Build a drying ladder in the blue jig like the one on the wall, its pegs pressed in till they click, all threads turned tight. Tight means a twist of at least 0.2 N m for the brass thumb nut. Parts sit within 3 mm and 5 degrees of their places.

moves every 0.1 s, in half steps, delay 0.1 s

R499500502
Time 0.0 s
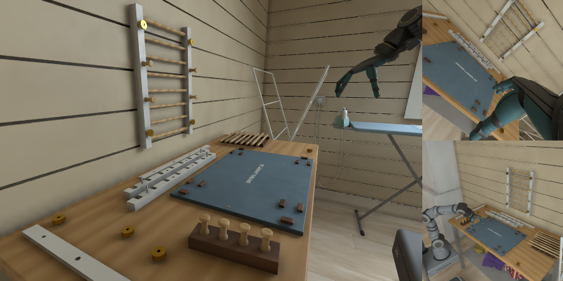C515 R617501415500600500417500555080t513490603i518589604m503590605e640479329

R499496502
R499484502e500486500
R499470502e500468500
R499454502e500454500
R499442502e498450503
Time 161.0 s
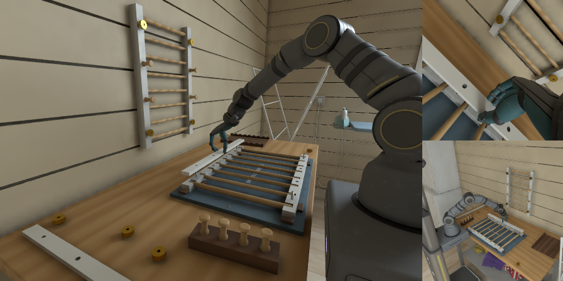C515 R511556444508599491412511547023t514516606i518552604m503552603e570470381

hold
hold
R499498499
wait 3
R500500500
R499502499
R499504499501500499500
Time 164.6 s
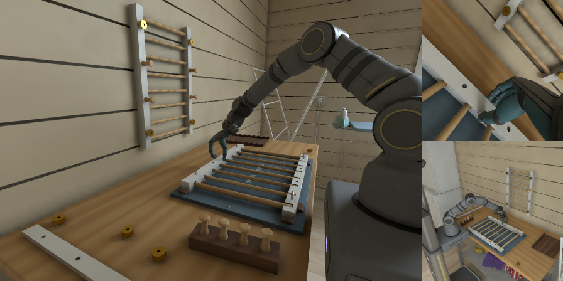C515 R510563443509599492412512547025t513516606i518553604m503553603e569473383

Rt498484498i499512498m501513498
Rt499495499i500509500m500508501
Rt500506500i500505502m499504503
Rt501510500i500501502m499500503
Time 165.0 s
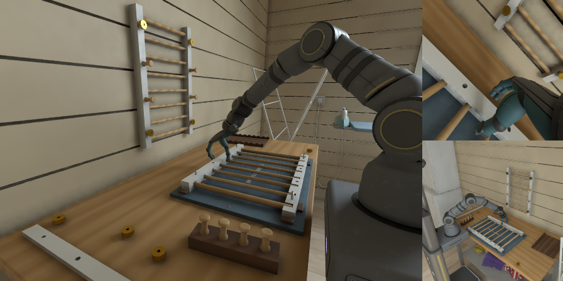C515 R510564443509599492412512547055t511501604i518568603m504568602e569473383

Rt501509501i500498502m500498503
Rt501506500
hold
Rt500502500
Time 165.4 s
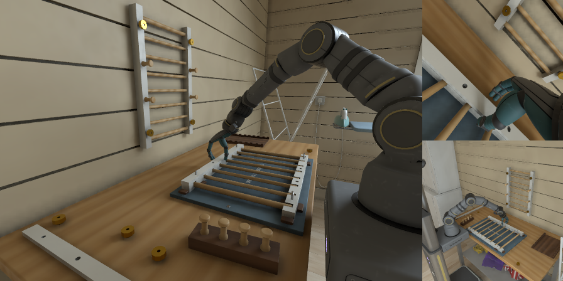C515 R510564443509599492412512547043t512511604i518567605m504567605e569473383

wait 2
R494484489t501501500i500499500m500499500
R488470472
R470464436500492500500
R458470405501484501500
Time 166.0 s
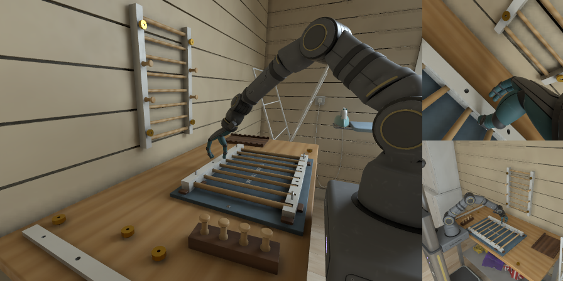C515 R509560440509599492412511546041t513512605i518566605m504566605e569471381

R446478380501470501500
R444486373501458501500
R444494370500446503500
R444498373502442504500
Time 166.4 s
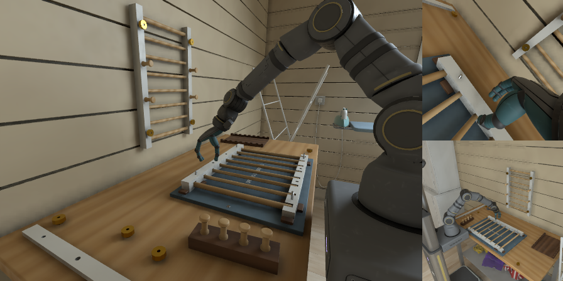C515 R499557418509599495404510528041t513512605i518566605m504566605e569464373

R444500373500442506500
R443498371500442506500
R444498370499442504500
R445500371499442504500
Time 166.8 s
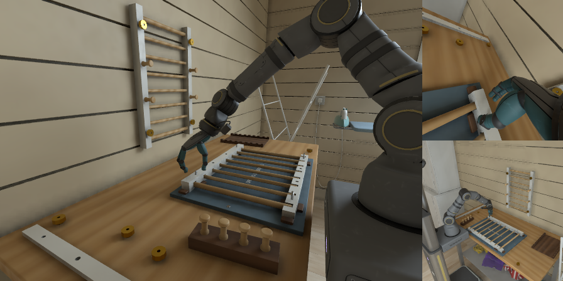C515 R489556395507600499401507491041t513512605i518566605m504566605e569463371

R444500373499442504500
R444500373499442504500
R443498371499442504500
R443500371499442504500
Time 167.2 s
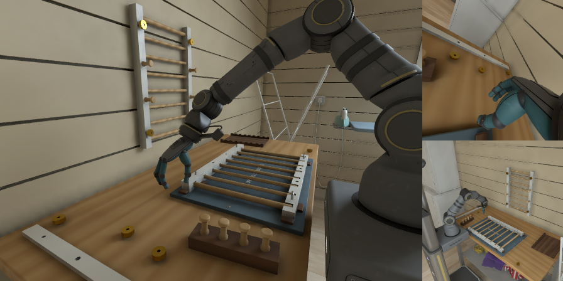C515 R478557371505600501411505455041t513512605i518566605m504566605e563465370

R444500373497442506500
R444500373496442504500
R444502373496444504500
R444508373497450503500
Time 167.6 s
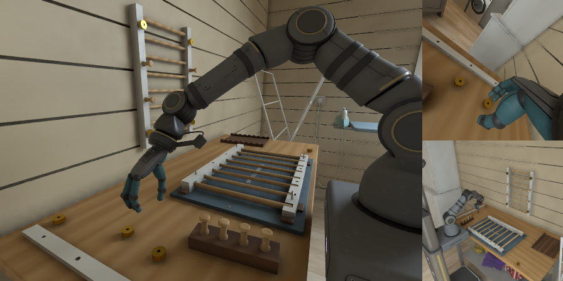C515 R468557347502600501434502425041t513512605i518566605m504566605e553471368

R446522377497462503500
R450532387499476501500
R465542418
R479542452
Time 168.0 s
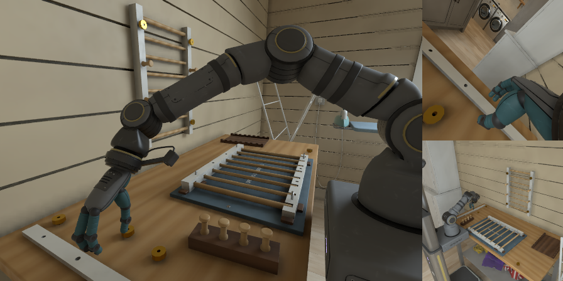C515 R458561324501600500452501412041t513512605i518566605m504566605e540482361

R491530480499500501500
hold
hold
hold
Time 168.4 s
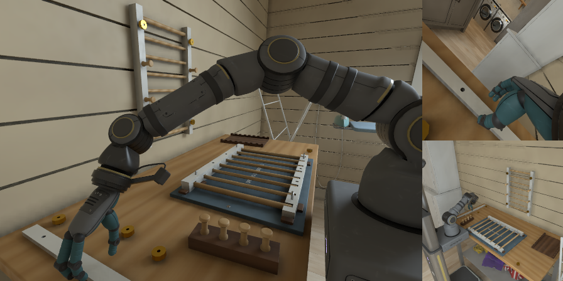C515 R456566320500600500453500412041t513512605i518566605m504566605e536487358

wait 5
R502498504
hold
hold
hold
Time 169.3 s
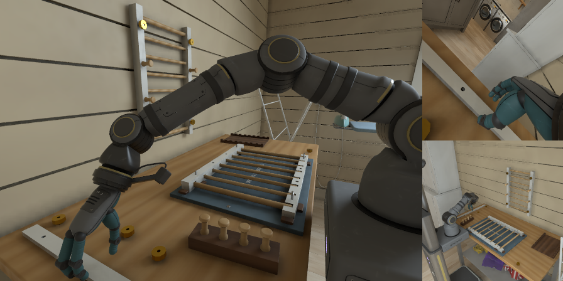C515 R456566320500600500453500412041t513512605i518566605m504566605e536487358

R501508501501500501500
R500518503
R501524501
R501524501
R501520501
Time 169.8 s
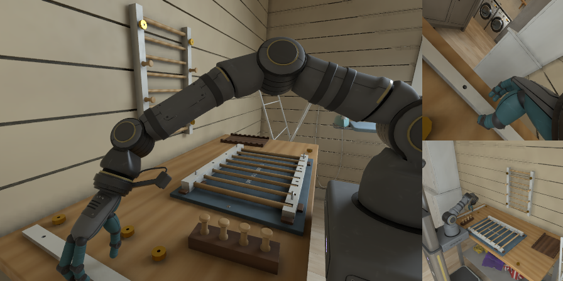C515 R456569320500600500453500412041t513512605i518566605m504566605e535488358

R500514503
hold
hold
hold
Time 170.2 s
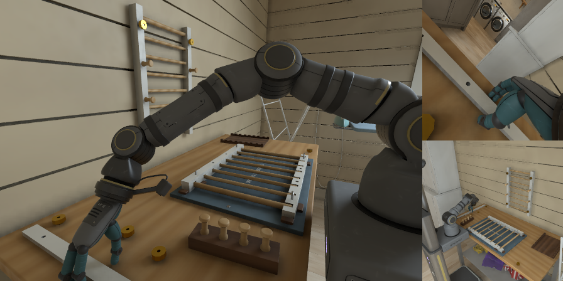C515 R456572321500600500453500412041t513512605i518566605m504566605e535490358

Rt501506500i500494500m500494500
Rt501512500i500488500m500489500
hold
hold
Rt501507499i500494499m500496499
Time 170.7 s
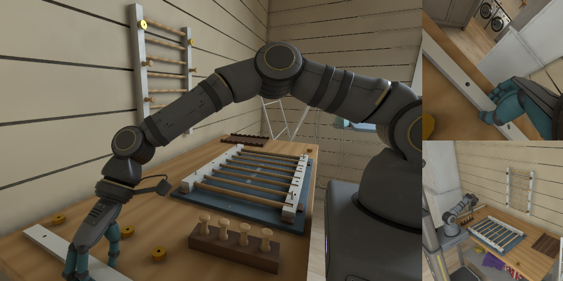C515 R456572321500600500453500412025t514520605i518558606m504558606e535490358

Rt501510498i500492498m499495498
Rt501514497i500490497m499494497
Rt502517496i499489496m500493497
Rt502521495i499488496m500493497
Rt502524494i499487496m501493498
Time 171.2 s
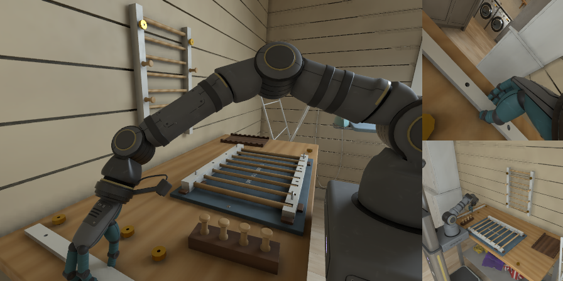C515 R456572321500600500453500412023t514520605i518555605m503556605e535490358

hold
hold
hold
R500496500
R500490500
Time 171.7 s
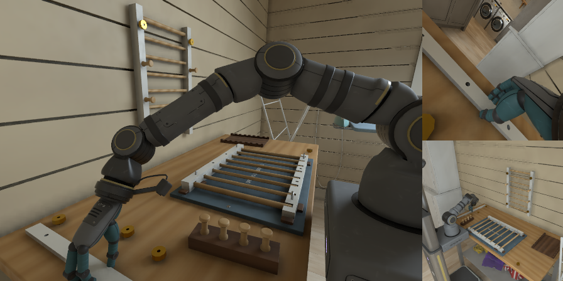C515 R456572321500600500453500412022t514521606i518556606m503557605e535489358

R501474501
R501460501
R501456501
R501462501
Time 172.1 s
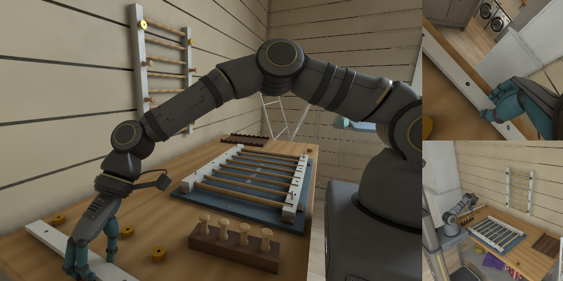C515 R456568321500600500453500412022t514521606i518556606m503557605e535487358

R501476501
hold
hold
hold
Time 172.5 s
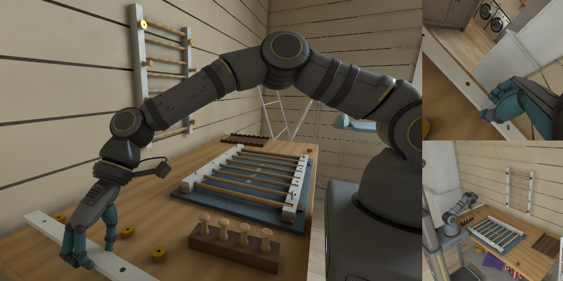C515 R456563321500600500453500412022t514521606i518556606m503557605e537485358

R501492501
R500484503
R504464507
R510446515
R528430540500504500500
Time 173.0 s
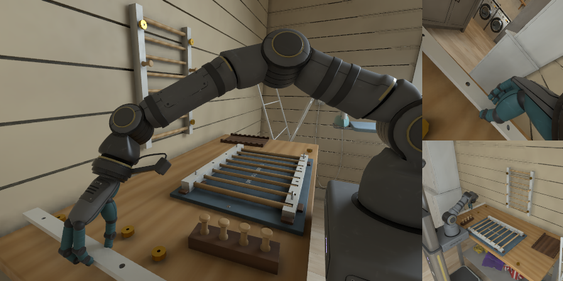C515 R456561321500600500453500412022t514521606i518556606m503557605e537483358

R543424565500512500500
R555436582500528500500
R558456585500544500500
R553476578501558499500
